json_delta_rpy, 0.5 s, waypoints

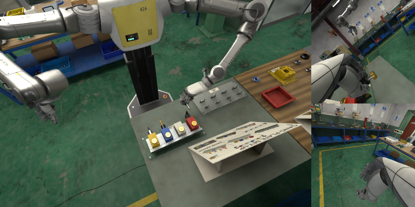R 454 -511 329, 31 -22 -92, -72 -69 -7, 33, tips 15 26 134, 26 75 135, 7 75 135, -11 43 71. L 475 133 132, 9 -35 -93, -5 93 -36, 20, tips 15 -29 134, 25 -65 135, 7 -65 135, -11 -47 60. Base. Camera 904 -131 880, -54 11 -84, 33 94 -9

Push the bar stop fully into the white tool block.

{"right": {"position": {"x": 0.1, "y": -1.0, "z": -0.5}, "rotation": {"roll": 0.1, "pitch": 0.0, "yaw": 0.0}, "thumb": {"thumb_x": -0.1, "thumb_y": -0.1, "thumb_z": 0.2}, "middle": {"middle_x": -0.1, "middle_y": -0.2, "middle_z": 0.0}, "ring": {"ring_x": 0.2, "ring_y": -0.2, "ring_z": 0.0}}, "left": {"position": {"x": 11.1, "y": -82.9, "z": -15.0}, "rotation": {"roll": 2.4, "pitch": -0.1, "yaw": -0.1}, "grip": 0.05, "thumb": {"thumb_x": 2.0, "thumb_y": -26.4, "thumb_z": -8.5}, "index": {"index_x": -1.7, "index_y": 11.8, "index_z": -4.0}, "middle": {"middle_x": -1.1, "middle_y": 12.9, "middle_z": -5.9}, "ring": {"ring_x": 0.0, "ring_y": 0.6, "ring_z": 0.1}}, "base": {"forward": -0.1, "left": 0.0, "turn_left": 0.0}}
